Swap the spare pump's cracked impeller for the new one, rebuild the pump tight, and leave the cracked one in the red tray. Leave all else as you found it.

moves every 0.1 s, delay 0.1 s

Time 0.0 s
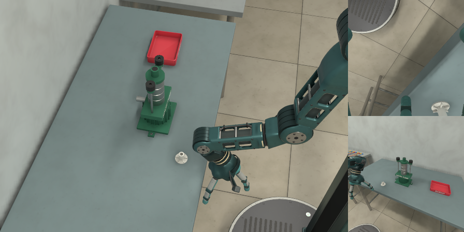C552 R535825436500600500402500519148t500416653i573542653m427542653e578741434

hold
R500498500500498503500t500506500i495497500m505497500
R500495500501496508500t500512500i490494500m510494500
R500492499502493511500i490494500m510494500
R499490498501490513500t500509500i491495500m509495500
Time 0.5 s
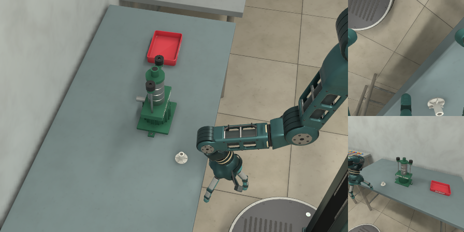C552 R534824436490600501401490513131t500426653i564537653m436537653e585743434

R497488497501487511500t500506500i491495500m509495500
R495487496501486509500t500505500i491495500m509495500
R491486496501485507500t500505500i491495500m509495500
R490486495501484506500t500507500i491495500m509495500
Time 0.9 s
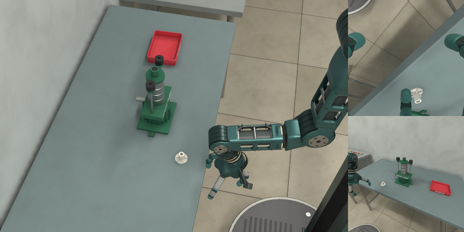C552 R533819434477597499403477496113t500433653i555532653m445532653e592743433

R488486494501484506500t500508500i490495500m510495500
R488486493501484506500t500508500i490494500m510494500
R487486492501484505500t500508500i490494500m510494500
R486486492502484504500t500508500i490494500m510494500
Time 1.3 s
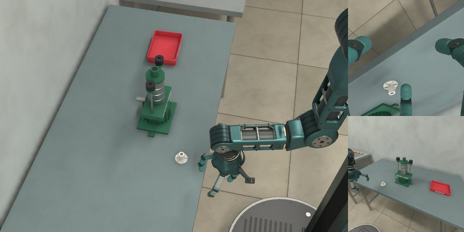C552 R526811431469595493410468469087t500443653i543525653m457525653e594743433

R484485492502484504500t500508500i490494500m510494500
R483485492502483504500t500508500i489494500m511494500
R482485491502483504500t500511500i490494500m510494500
R482484491503484504500t500512500i495497500m505497500
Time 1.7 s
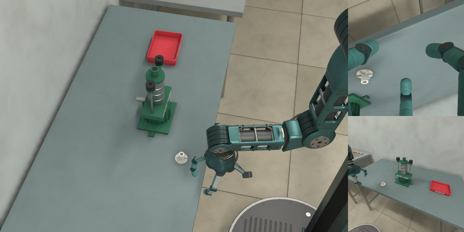C552 R519805427466593488423465447062t500453653i531518653m469518653e591743432

R482483490503484503500t500512500i496498500m504498500
R481483490503484503500t500509499i498499499m502499499
R481484490504484503500t500509497i486492495m514492495
R481483490505484503500t500503500i499499500m501499500
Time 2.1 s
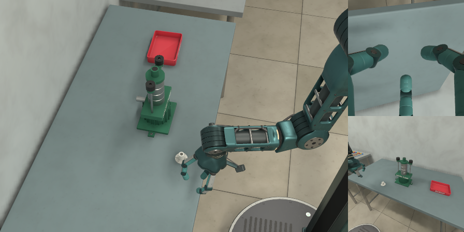C552 R511798423465592484440465428045t500466652i525515652m475515652e585743431

R482482490506484502500t500505499i494497498m506497498
R482481490506484502500t500514496i487492494m513492494
R482481490507484501500t500501501i504502501m496502501
R482481491508484501500
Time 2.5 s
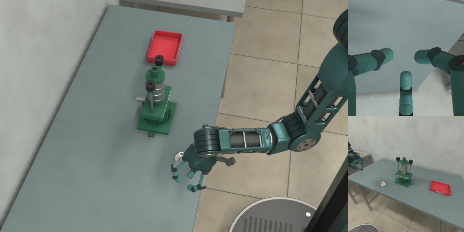C552 R503789418467593484461471413022t500477650i515509648m485509648e578741428

R483481491508484500500
R483480491508485500500
R484479491509485499500t500499500
R485480492509485498500
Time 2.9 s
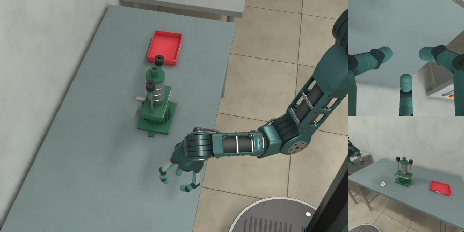C552 R496781414470595489483483403044t500469653i526515652m474515652e570739424

R486480493509485497500
R487479493509485496500
R488479493508485495500
R488479493507485494500
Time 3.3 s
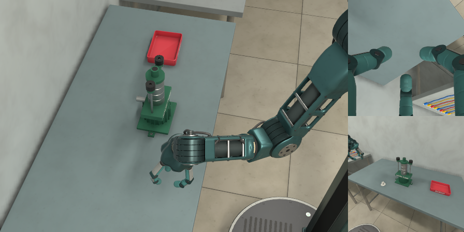C552 R491773412477597495502495400044t500469653i526515652m474515652e564736420

R489479494506485493500
R490478495505486493500
R491478496504486492500
R492477496503485492500
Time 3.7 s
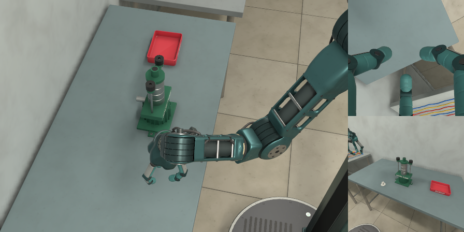C552 R486764409488599500524503403044t500469653i526515652m474515652e556731416

R493479497501486492500
R495483498500489493500
R497489499500493495500
hold
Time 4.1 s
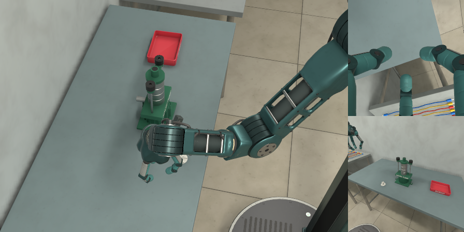C552 R484755408500600500542500409044t500469653i526515652m474515652e547725414

hold
hold
B501500497
B502500488
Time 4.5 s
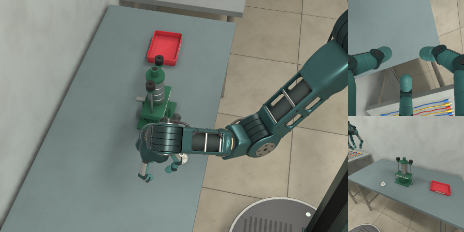C552 R484755408500600500543500410044t500469653i526515652m474515652e547725414

B504500476
B506500463
R499500502 B508500453
B510499444
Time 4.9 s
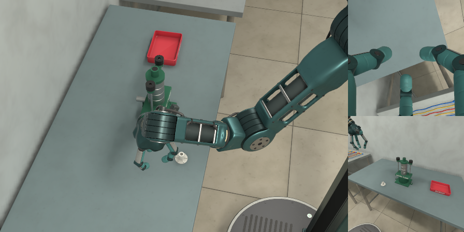C552 R480755422500600500533500406044t500469653i526515652m474515652e544725421

B511499436
R500500501 B512499430
R500500501 B513499426
B514499423
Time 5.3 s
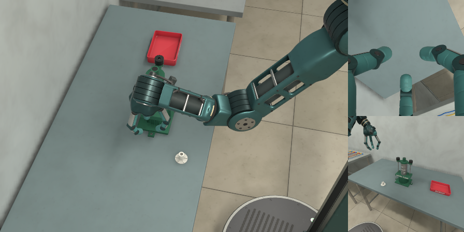C552 R477755453500600500513500401044t500469653i526515652m474515652e539725438

B514499423
B513499424
B513499427
B512499432
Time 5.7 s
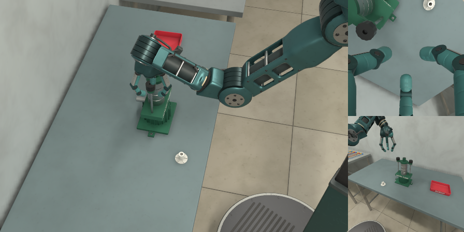C552 R479755482500600500493500400044t500469653i526515652m474515652e537725453

B511499439
B509499448
B507500458
B506500468
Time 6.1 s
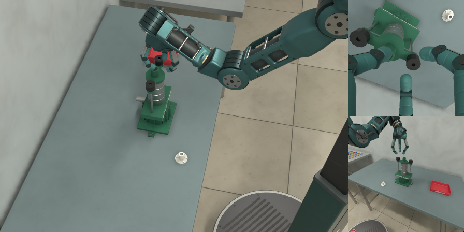C552 R487755509500600500474500403044t500469653i526515652m474515652e539725472

R500500498 B504500479
B502500491
R499500498
hold
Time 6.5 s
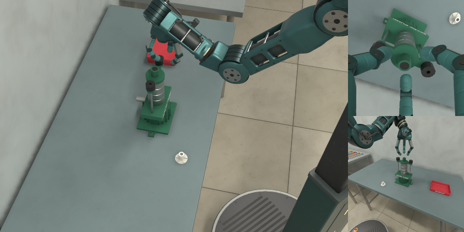C552 R489755514500600500470500405044t500469653i526515652m474515652e540725475

hold
hold
hold
R494501494500501500500t500503500i499499500m501499500
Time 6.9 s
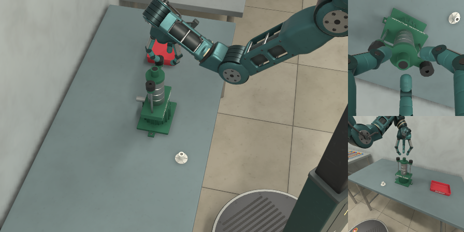C552 R489755513500600500470500405044t500469653i526515652m474515652e539725475

R486502486500502500500t500504499i496498499m504498499
R476503476500503500500t500510497i488493496m512493496
R470504470500504500500t500503499i497498499m503498499
R474504474500504500500t500498501i502501501m498501501
